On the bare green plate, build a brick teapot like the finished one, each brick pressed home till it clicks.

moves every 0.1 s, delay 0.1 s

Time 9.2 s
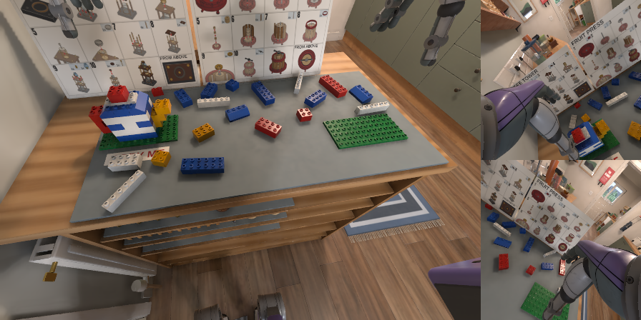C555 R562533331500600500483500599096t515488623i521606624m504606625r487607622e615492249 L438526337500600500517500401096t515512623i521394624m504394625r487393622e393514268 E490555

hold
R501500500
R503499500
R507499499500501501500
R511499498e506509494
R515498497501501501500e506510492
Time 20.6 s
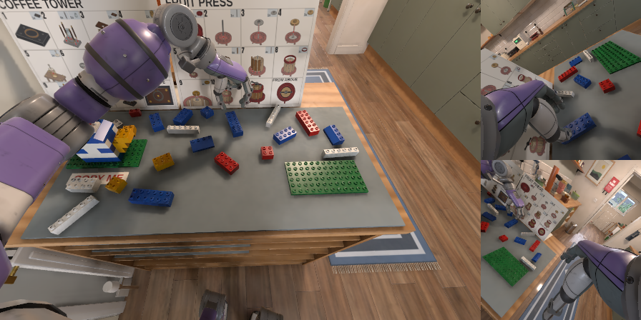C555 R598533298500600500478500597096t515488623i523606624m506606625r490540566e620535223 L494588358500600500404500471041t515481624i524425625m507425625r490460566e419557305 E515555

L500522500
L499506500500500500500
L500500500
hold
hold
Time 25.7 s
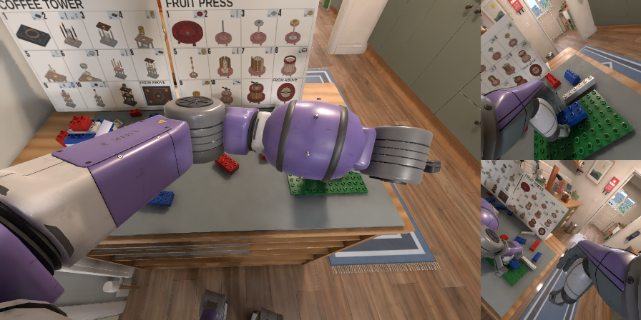C555 R598534298500600500478500597046t515516624i524575625m507578625r490540566e621535223 L553600315500600502503502400027t515474624i524432625m507432625r490456555e481557306 E515555

Rt500502500i500497500m500498500
Rt501513498i499492499m500493498r500501498
Rt500502500i500499500m500499500r500501500 L500503500t502479494i499511497m499511496r500501501
Rt500498500i500503500m500502500 L500505500t504467487i498517494m499517492
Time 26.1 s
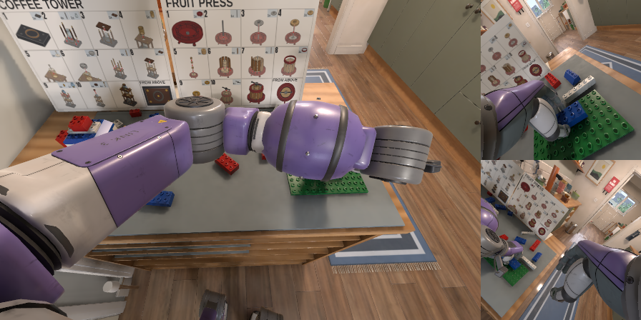C555 R598534298500600500478500597033t516523624i523570625m506572624r490540565e621535223 L553600315500600502503502400027t515474624i524432625m507432625r490456555e481557306 E515555

Rr500500501 L500508500t504463484i498519493m499519491e501497501
L500512500t505462484e501496502
L500515500i497519494e501500500
L500518500t505461483i497518494m499517493e500504498
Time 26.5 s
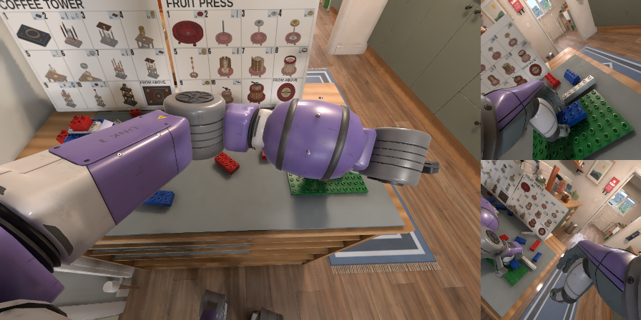C555 R598534298500600500478500597041t515519624i524575625m507575625r490541566e621535223 L554601315500600502503502400025t515474624i524434624m506434624r490457556e481555307 E515555

L500519500499500501500
L499518500
hold
L499518500
hold
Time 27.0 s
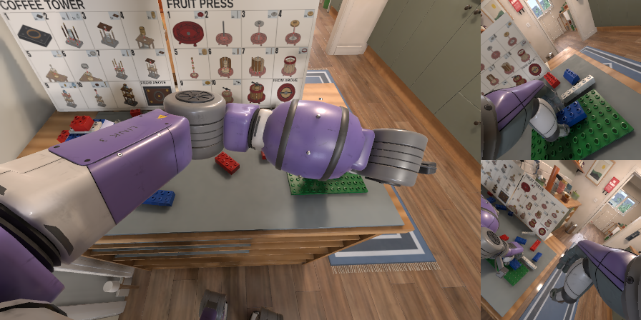C555 R598534298500600500478500597042t515519624i524575625m507575625r490541566e621536223 L554602316501600502503502400025t514474624i523434624m506434623r490457556e481555307 E515555

L499516500t504470489i499514496m499513496
L499506500t501489498i500505499m500505499
L499496500t500501500i500499500m501500500e501492503
L499495500t500501500m500499500e502491503
Lt500501500i499498500m500498500e501495501
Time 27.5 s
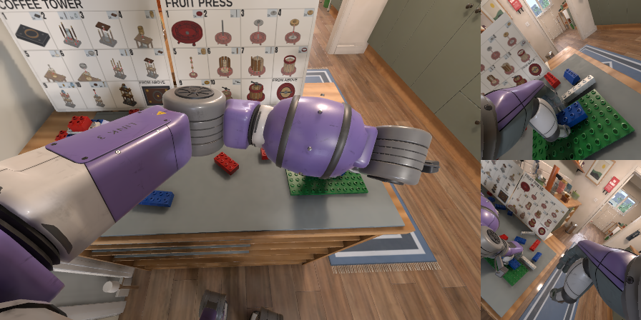C555 R598534298500600500477500597042t515519624i524575625m507575625r490541566e620535222 L553600315500600501503501400029t515476624i523433625m507432624r490457556e481554307 E515555

Lt500501500i500498500m500498500
Lt500506499i500494500m500494500r500501501
L500500500t500505500i500494501m500494501r500501505
L500499500r500502506
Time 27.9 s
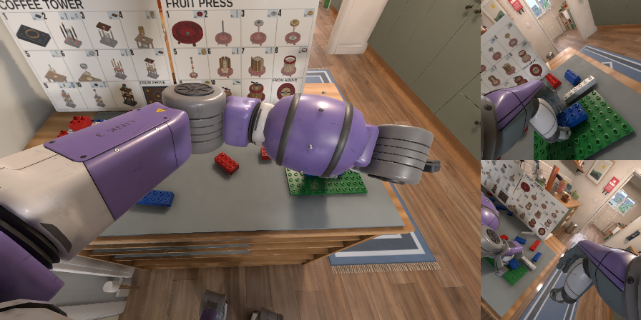C555 R598534298500600500478500597042t515519624i524575625m507575625r490541566e620535223 L553600315500600502503502400037t515480624i523428625m506428624r490458557e481553308 E515555

L500494500m500499501r500502506
L500489500t501496501i501503500m500502501r500501506e502489503
L500487500t501494500i501506499m500504500r500500504e502483505
L500488500i501506500m500505500e502485504
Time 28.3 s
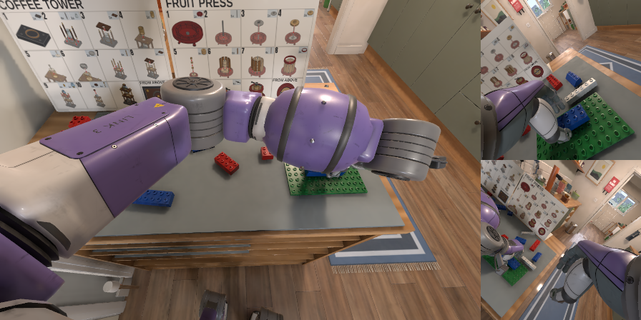C555 R598534298500600500478500597042t515519624i524575625m507575625r490541566e621535223 L553597315500600502503502400039t515480625i524427626m506426625r490460565e481551308 E515555

L500494499t500495500i500505500m500505500e502490502
L500498500t500496500i500504500m500505500e502493501
Lt500496500i500506500m500505500e501496501
Lt500496500i500505500m500505500
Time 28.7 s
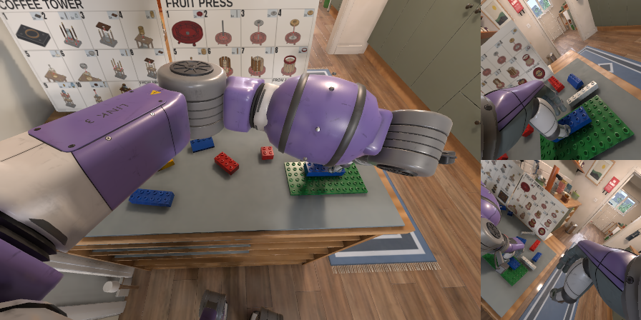C555 R598534298500600500478500597042t515519624i524575625m507575625r490541566e620535223 L553594315499600502503502400026t515474624i524433625m506433625r490460566e481545310 E515555

L500500500t500496500i500505500m500505500
Lt499496500i500506500m500505500
Lt499496500i500505500m500505500
Lt500495500i500505500m500505500
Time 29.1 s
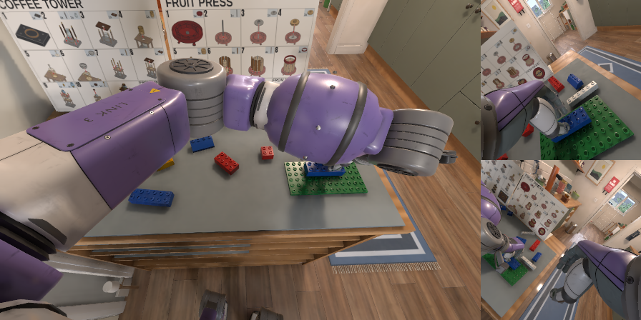C555 R598534298500600500478500597042t515519624i524575625m507575625r490541566e620535223 L553594315500600502503502400015t515469624i524440626m506439625r490460566e481545310 E515555

Lt500495500m500504500
L500501500t500497500i500501500m500501500
L500503500t501492497i499504498m500504498r500500499
L500505500t500498500i499500500m500501500r500500499
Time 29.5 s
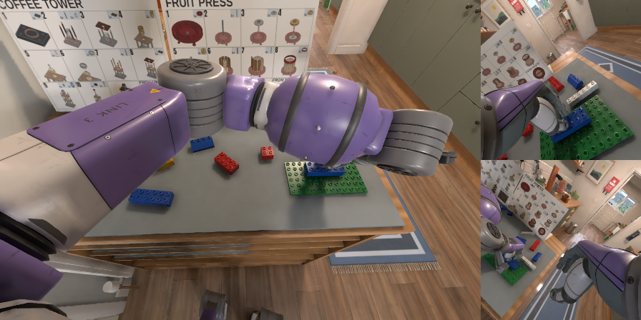C555 R598534298500600500478500597042t515519624i524575625m507575625r490541566e620535223 L553594315500600502503502400006t515464624i524444626m506443625r490460566e481545310 E515555

L500508500i500499500r500501500
L500511500r500500501
L500512499
L499517499
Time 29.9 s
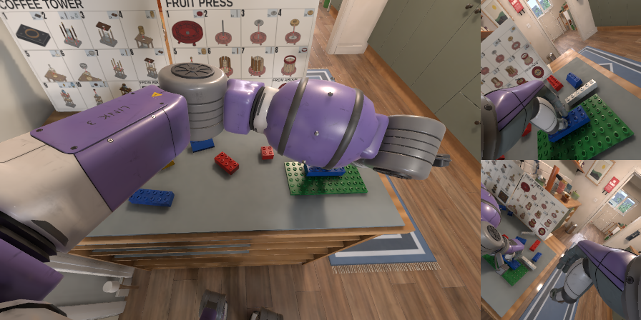C555 R598534298500600500478500597042t515519624i524575625m507575625r490541566e621535223 L553596315500600502503502400003t514462624i524444625m506445625r490460566e482546310 E515555

L499520500m500498501
L499522500e499514496
L499523500i500499501e499515496
Lt503501501
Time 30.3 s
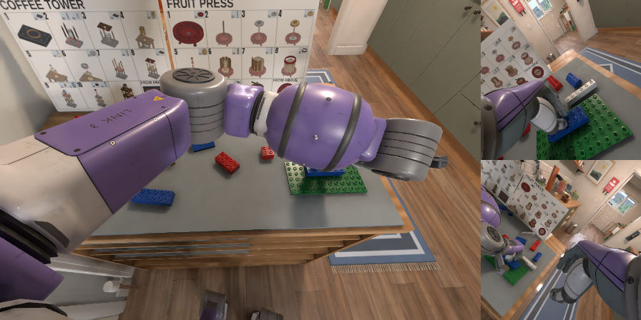C555 R598534298500600500478500597042t515519624i524575625m507575625r490541566e621536223 L554597316501600503504503400002t513462624i523444625m506445624r490460567e482548310 E515555

Lm500497501
Lt504502501m500497502
L498521500i501498501
L498510500
L499497500t505505501i502494502m501494502
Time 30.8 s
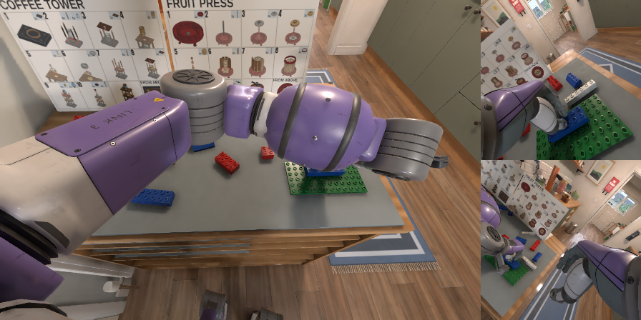C555 R598534298500600500478500597042t515519624i524575625m507575625r490541566e621535223 L554597316500600503503503400003t513462624i523445625m506444625r490460567e482548309 E515555

L499486500m501493502
L499478500t500502500i500496500m500496500e500482504
L496482501500502500500t498505500i499495499m500495499e497479506
L492491504500505500500t498510500i499490499m500491499e489483508
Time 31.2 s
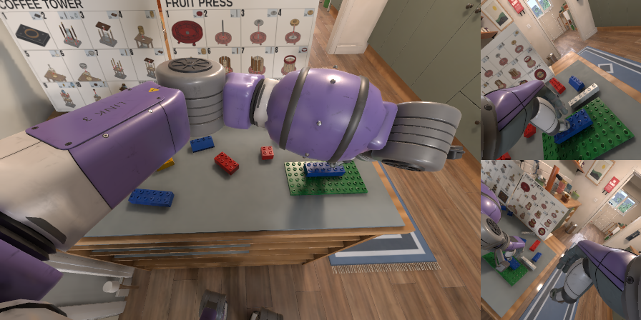C555 R598534298500600500478500597042t515519624i524575625m507575625r490541566e621535223 L553591315500600502503502400013t517467625i524440626m507438626r490460567e481545310 E515555

L480495510500510500500t498515500i500485500m500486500e472485513
L468496514500516500500t499517500i500483500m500484500e454487516
L458496515499521500500t500518500i500483500m500483500e438489515
L453496513499524500500t500518499i500483499m500483499e428495510
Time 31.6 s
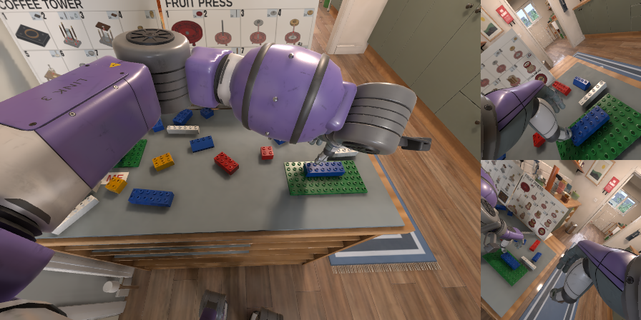C555 R598534298500600500478500597042t515519624i524575625m507575625r490541566e620535223 L543588320500600502484502401047t515484625i524422626m507422626r490460567e469538315 E515555

L450496510499526500500t500518499i500483499m500483499e424499502
L449497506499526500500t500518499i500484500m500482500e423497494
L450498502499524500500t500515498i500489500m500485500e426494486
L448499499500524501500i500495500e426494478
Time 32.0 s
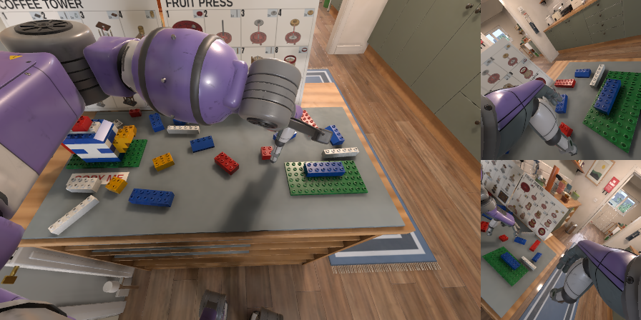C555 R598534298500600500477500597042t515519624i524575625m507575625r490541566e621535222 L521586323501600501448501415093t515507624i524399626m507399626r490460567e437536317 E515555

L446500496500525501500t500503499i500497499e428493470
L445502492499525500500e433491462
L445503488499525500500
L444504485499524501500
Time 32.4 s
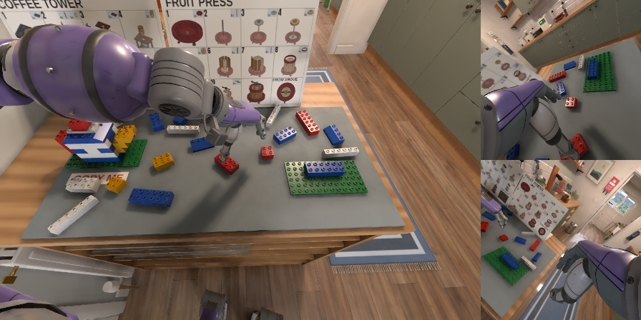C555 R598534298500600500477500597042t515519624i524575625m507575625r490541566e621535223 L497586321501600501420501440096t515512623i524395624m507393625r490460567e405532304 E515555

L442505481499525501500
L441506477499525501500
L440507473499524501500
L440508470499524501500
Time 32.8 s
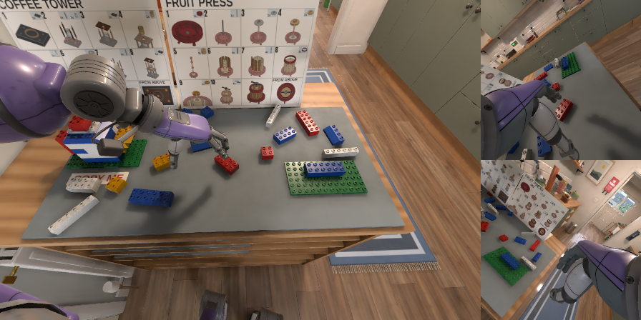C555 R598534298500600500477500597042t515519624i524575625m507575625r490541566e621535223 L472589311500600501404500474096t515512623i524394624m507393625r490460567e383530280 E515555

L443508468499524501500
L450507470499521501500
L464507478498514501500
L480508488498508501500
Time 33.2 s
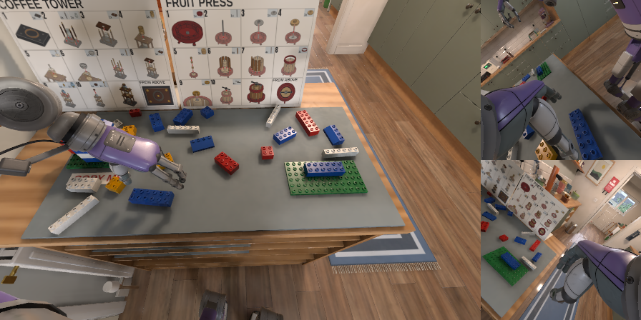C555 R598534298500600500477500597042t515519624i524575625m507575625r490541566e621535223 L451591300500600501400500503096t515512623i524394624m507393625r490460567e373528255 E515555

L491511495
L497511498
L499507500
hold
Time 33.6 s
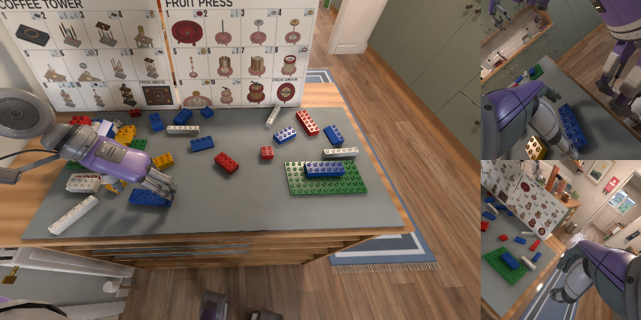C555 R598534298500600500478500597042t515519624i524575625m507575625r490541566e620535223 L445596296500600500400500510096t515512623i524394624m507393625r490460567e373527251 E515555

hold
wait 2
L500508499500501500500
L501515499
L500515500
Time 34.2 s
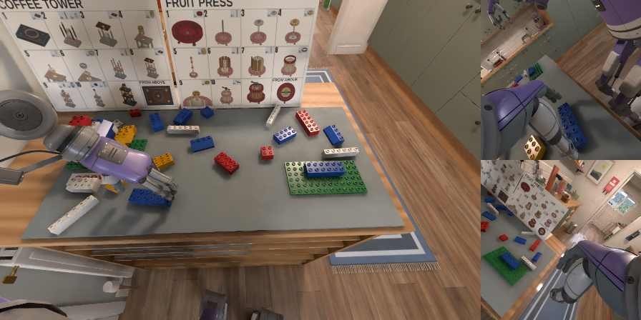C555 R598534298500600500478500597042t515519624i524575625m507575625r490541566e620535223 L445597296500600500401500511096t515512623i524394624m507393625r490460567e373528252 E515555

L500512500
L500507500
Lt500492502i500502501m500503500
Lt500490501i500504501m500505500
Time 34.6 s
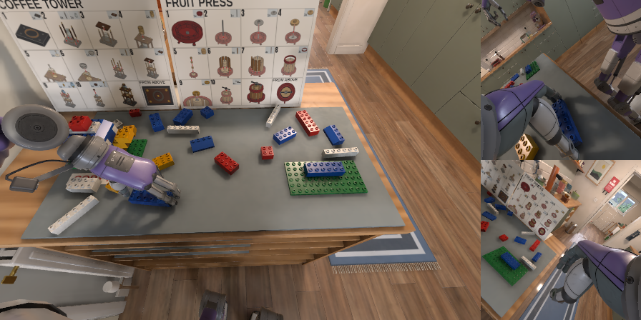C555 R598534298500600500478500597042t515519624i524575625m507575625r490541566e620535223 L445602296500600500401500511096t515512623i524394624m507393625r490460567e373528254 E515555

L500501500i500505501m500505500
Lt500499500i500499500m500505500
Lm500505500
Lt500495501i500499500m500501500
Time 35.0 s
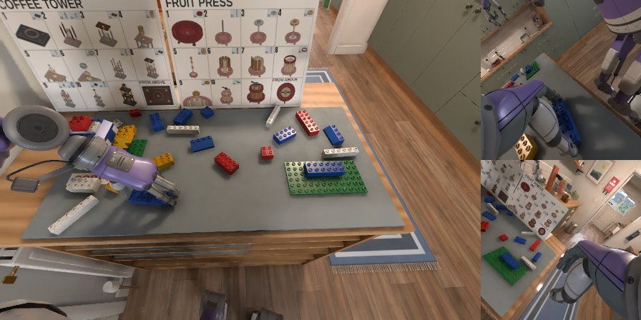C555 R598534298500600500478500597042t515519624i524575625m507575625r490541566e620535223 L445602296500600500401500511094t515507623i524397625m507398625r490460567e373528254 E515555

Lt500483502i500505501m500505500r500500498
L500500500t500472502i499511503m500510501r500500497
Lt501465500i499516503m499516500r500500497
L500499500t501467500m499517500r500500497
